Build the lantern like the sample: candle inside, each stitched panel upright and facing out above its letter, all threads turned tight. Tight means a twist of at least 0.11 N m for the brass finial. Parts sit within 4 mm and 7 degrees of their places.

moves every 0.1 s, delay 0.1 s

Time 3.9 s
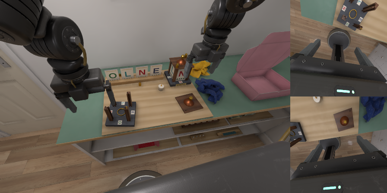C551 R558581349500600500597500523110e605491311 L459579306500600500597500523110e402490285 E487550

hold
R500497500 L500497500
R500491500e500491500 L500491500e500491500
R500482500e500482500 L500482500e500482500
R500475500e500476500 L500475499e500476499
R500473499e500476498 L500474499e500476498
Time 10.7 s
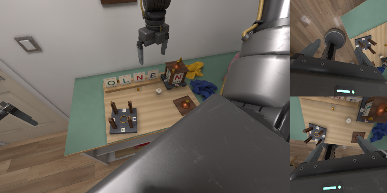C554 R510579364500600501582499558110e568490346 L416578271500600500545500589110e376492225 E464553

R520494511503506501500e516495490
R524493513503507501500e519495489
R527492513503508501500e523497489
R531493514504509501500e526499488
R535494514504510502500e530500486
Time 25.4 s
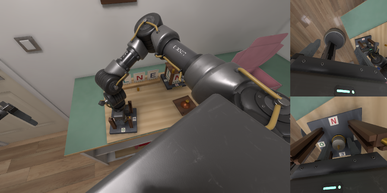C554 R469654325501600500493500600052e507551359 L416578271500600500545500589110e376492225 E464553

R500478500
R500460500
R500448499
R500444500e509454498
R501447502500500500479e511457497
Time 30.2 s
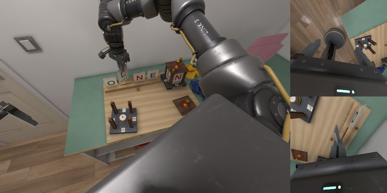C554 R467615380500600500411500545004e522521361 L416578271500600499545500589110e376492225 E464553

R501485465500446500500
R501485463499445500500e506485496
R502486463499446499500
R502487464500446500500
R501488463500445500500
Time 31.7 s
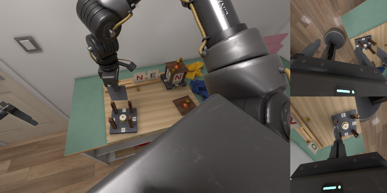C554 R469603336500600500507500400004e521502351 L416578271500600500545500589110e376492225 E464553

hold
R501506500500500499500
R501513501
R500516501
R500517501
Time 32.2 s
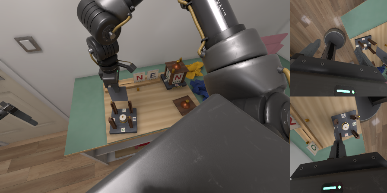C554 R469605337501600500506500400004e520504352 L416578271500600500545500589110e376492225 E464553

R500521500
R500527499
R500536500
R500543500e487530508
R500544501e487530507
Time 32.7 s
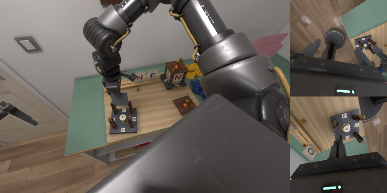C554 R469620337501600500506500400004e514516356 L416578271500600500545500589110e376492225 E464553

R500538500e491532508
R500529500e496530509
R501519500e501523508
R500510500
R500505500
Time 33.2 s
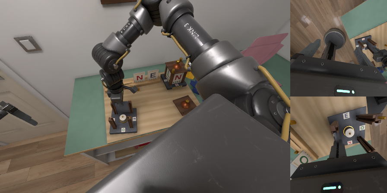C554 R469636337501600500506500400004e512529359 L416578271500600500545500589110e376492225 E464553

R500502500
hold
R500501500499500500500
hold
hold
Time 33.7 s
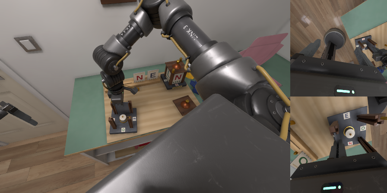C554 R469636337501600500506500400004e512529359 L416578271500600500545500589110e376492225 E464553

R500501500500500500516
R500500500
hold
hold
hold
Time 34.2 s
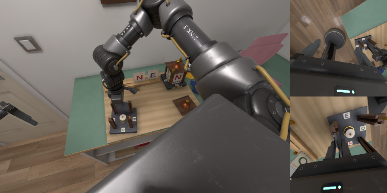C554 R469636337501600500507500400020e512529359 L416578271500600500545500589110e376492225 E464553

hold
hold
hold
R501489500
R501478500
R501467502
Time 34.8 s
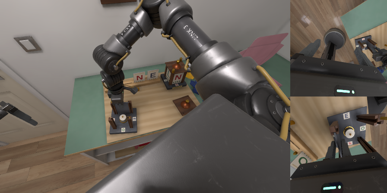C554 R469635337501600500507500400020e512528359 L416578271500600500545500589110e376492225 E464553

R502464507500499500511
R508470525500498500500
R514481544500497500500
R520493559500495500500e535502512
R522500565500494500500e534510513
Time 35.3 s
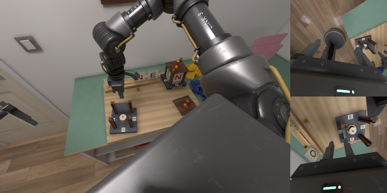C554 R473620349500600500510500400031e526519361 L416578271500600500545500589110e376492226 E464553

R522504566500494500500e531519514
R522507565500495500500e525518511
R521509564501494500500e519522510
R521512563501494500500e512523508
R520515560501495500500e505523506
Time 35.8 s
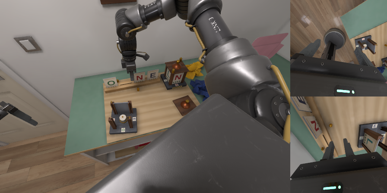C554 R484623382500600499520499402031e538529367 L416578271500600500545500589110e376492225 E464553

R517516553501495500500e498521504
R511515537e496519503
R506512521e495514502
R502507508e497507501
R500502502e499501500
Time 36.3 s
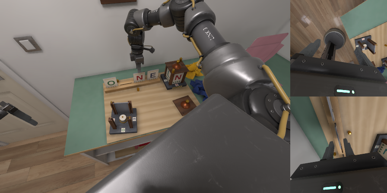C554 R491630401500600499525499403031e537536368 L416578271500600500545500589110e376492225 E464553

hold
hold
hold
R500507500
R500514500
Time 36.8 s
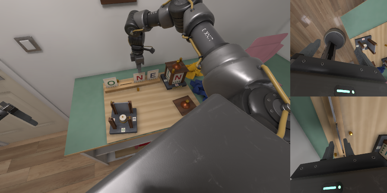C554 R491631402500600500525500403031e536537368 L416578271500600500545500589110e376492225 E464553

R500520500
R500520500
R500517500
R500512500500500501469
R500506499
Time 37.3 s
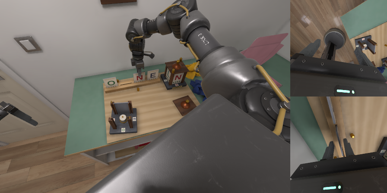C554 R491640402500600500525500403031e535543368 L416578271500600500545500589110e376492225 E464553

R501503499
hold
R500500500
hold
hold
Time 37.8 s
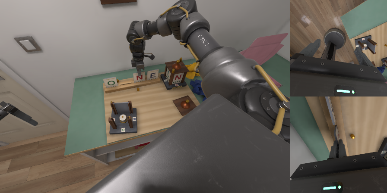C554 R491641402500600500525500403004e536544369 L416578271500600500545500589110e376492225 E464553

hold
hold
R500491500
R500482500
R499472498500501500500
R498468492500504499500
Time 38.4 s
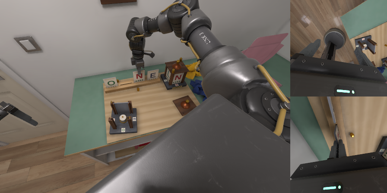C554 R491635402500600500525500403004e537540368 L416578271500600499545500589110e376492225 E464553

R491464479500513500500
R485465464500522500500
R481468453500531500500e503482497
R478470448499536500500e496480495
R477473446499538500500e489475492
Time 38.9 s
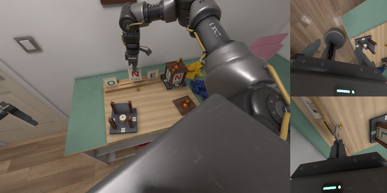C554 R484619387500600501491501400004e539531367 L416578271500600499545500589110e376492225 E464553

R476475444499539500500e485473490
R477477443499539499500e480475489
R476479443499539500500e477476487
R476481443499539500500e474477485
R476482443499539500500e472482485
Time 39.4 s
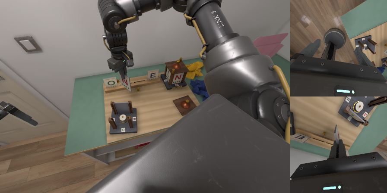C554 R471606356500600501425500433004e529516361 L416578271500600499545500589110e376492225 E464553

R476484443499539500500e469485484
R476486443499538500500e466483480
R478491447499533500500e466487480
R482497454499526500500e469495483
R487504468499516500500
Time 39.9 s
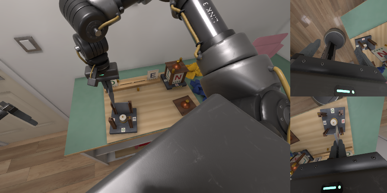C554 R461601331500600500402500483004e516510353 L416578271500600500545500589110e376492225 E464553

R493507482499508500500
R498506494
R500503499
hold
hold
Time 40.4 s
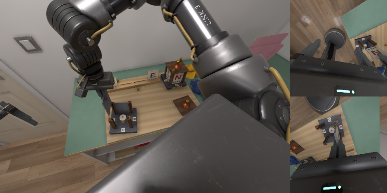C554 R458603324500600499400500494004e509511350 L416578271500600499545500589110e376492225 E464553

hold
R500506500501500500500
R500512500
R501516500501500500500
R501517500
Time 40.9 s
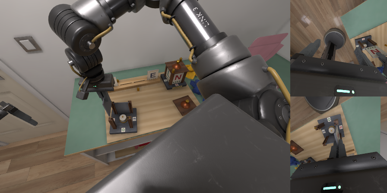C554 R458606324500600500400500494004e508513351 L416578271500600500545500589110e376492225 E464553

R500521500
R500527500
R500537500
R500543500
R500544500
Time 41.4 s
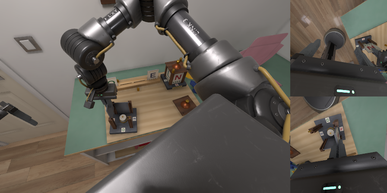C554 R458622324500600501400500493004e503526354 L416578271500600500545500589110e376492225 E464553

R500538501e492528503
R500528500e494519501
R500519500e496511500
R500511500e498506500
R500505500e500503501
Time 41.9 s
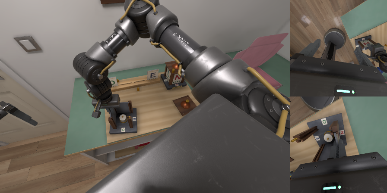C554 R458636324500600501400500493004e500535354 L416578271500600500545500589110e376492225 E464553

hold
hold
hold
R500500500500500500517
hold
hold
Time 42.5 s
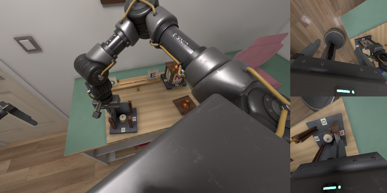C554 R458636324500600501400500493004e501535354 L416578271500600500545500589110e376492225 E464553

hold
hold
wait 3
R500489500
R500478500
R500467502500501500500
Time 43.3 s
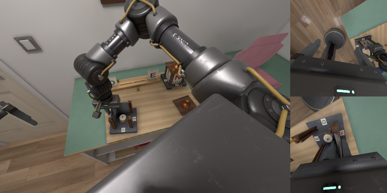C554 R458635324500600501400500493021e501534354 L416578271500600500545500589110e376492225 E464553

R499464506500504500511
R494470524500513500500
R489481543500525500500
R486493558499534500500
R485500564499539500500e505507505
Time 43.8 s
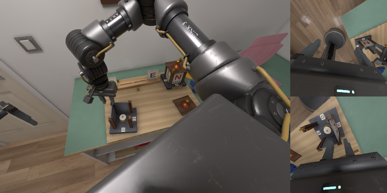C554 R455620334500600501401500512032e506525356 L416578271500600500545500589110e376492226 E464553

R485504567500542500500
R484506566501543500500
R484510565501543500500
R484513564501541500500
R485516559500537500500
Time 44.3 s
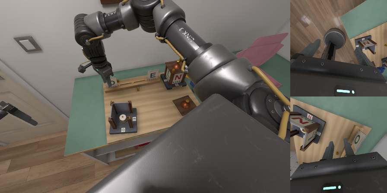C554 R448622366500600500434500575032e505532356 L416578271500600500545500589110e376492225 E464553

R487517551500532500500e460529477
R490515537501521500500e463527476
R493511522502510500500e473524480
R497508509e486517489
R499503503501501500500
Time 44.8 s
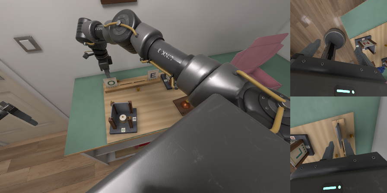C554 R443629388500600499474501597032e488547346 L416578271500600500545500589110e376492225 E464553

R500501501
hold
hold
R499507500
R499514500
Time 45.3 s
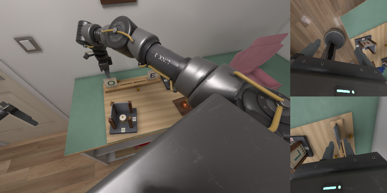C554 R442630389500600500475500597032e486549345 L416578271500600499545500589110e376492225 E464553

R500521500
R500522500
R500518500
R500512500501500500468
R500506500
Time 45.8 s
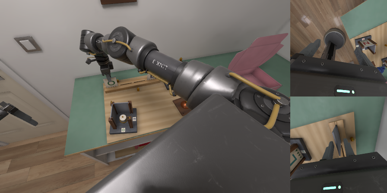C554 R442640389500600500475500597032e485556343 L416578271500600499545500589110e376492225 E464553

hold
R500501500
hold
hold
hold
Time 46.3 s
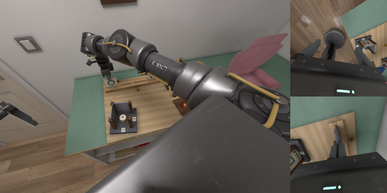C554 R442641389500600501475499597004e485557344 L416578271500600500545500589110e376492225 E464553

hold
R500491500
R500479500
R502462496
R505452489500501500500
R509450476499502500500
R514455464499503500500e543453524
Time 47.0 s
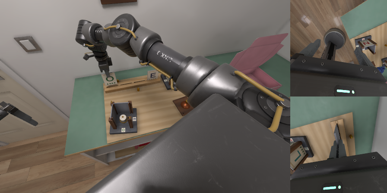C554 R443626387500600501476499597004e493541350 L416578271500600499545500589110e376492225 E464553

R517460454500503500500e546453520
R520465448500504500500e538452510
R522471441499505500500e532457504
R523476438498505500500e526463500
R524480436498504499500e521469497
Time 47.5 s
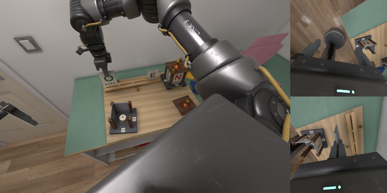C554 R452607362499600502482498598004e512518356 L416578271500600499545500589110e376492225 E464553

R525483436498504499500e515476496
R525487435499505499500e509484496
R525490435499505499500e504488496
R525495436499504499500e497491494
R522501441499504499500e491493493
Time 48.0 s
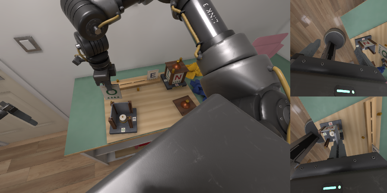C554 R463600333499600502489498599004e517510354 L416578271500600499545500589110e376492225 E464553

R517506455
R511511472
R505511486498501499500
R502506495
hold
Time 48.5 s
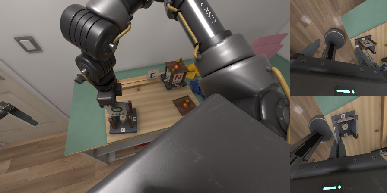C554 R470603313500600501493499600004e512510352 L416578271500600500545500589110e376492225 E464553

hold
hold
hold
R500501500
R500506501
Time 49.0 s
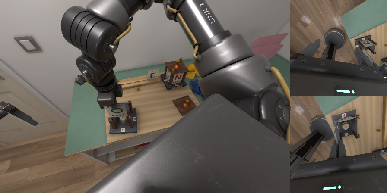C554 R470603313500600500493500600004e512510352 L416578271500600500545500589110e376492225 E464553

R500511501
R500514501
R500516501
R500521500
R500527500
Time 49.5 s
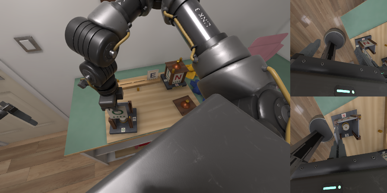C554 R470610314500600500493500600004e509516353 L416578271500600500545500589110e376492225 E464553

R500536500
R500544500
R500544500e487534503
R500538500
R500528500
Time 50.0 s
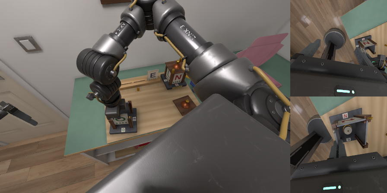C554 R470627314501600500493500600004e504530355 L416578271500600500545500589110e376492225 E464553

R501519500
R501510500
R500505500
hold
R500501500
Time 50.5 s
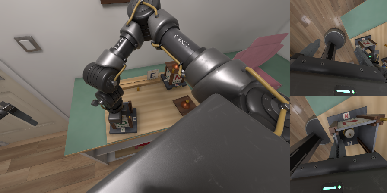C554 R470636314500600500493500600004e502537356 L416578271500600500545500589110e376492225 E464553

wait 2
R500501500500500500517
hold
R500500500
R500500500
hold
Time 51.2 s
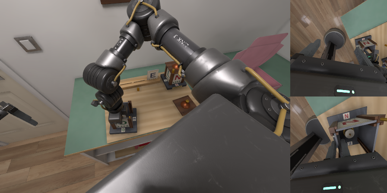C554 R470637314500600500493500600021e502538356 L416578271500600500545500589110e376492225 E464553

hold
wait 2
R500490500
R500480501
R502471504
R506468509500500500511
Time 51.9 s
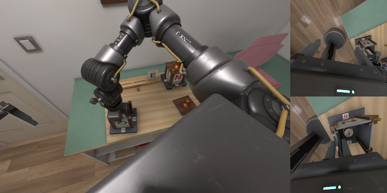C554 R470630314500600501493499600021e504532356 L416578271500600500545500589110e376492225 E464553

R513472526500499500500
R520480542500498500500e546482516
R526488554500497500500e556488519
R527494558500497500500
R528499558500496500500
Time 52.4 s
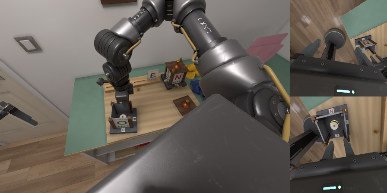C554 R480620335500600500490500599032e527524363 L416578271500600500545500589110e376492225 E464553

R527501557500496500500
R527503557501497500500
R527504557501497500500e538504504
R527506557500496500500e533503502
R526506557500496500500
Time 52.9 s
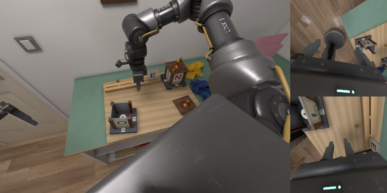C554 R493621362500600500484500599032e547527367 L416578271500600500545500589110e376492225 E464553

R527507558501496500500
R527508557501497500500
R527509557501497500500
R526510557501496500500
R523510551
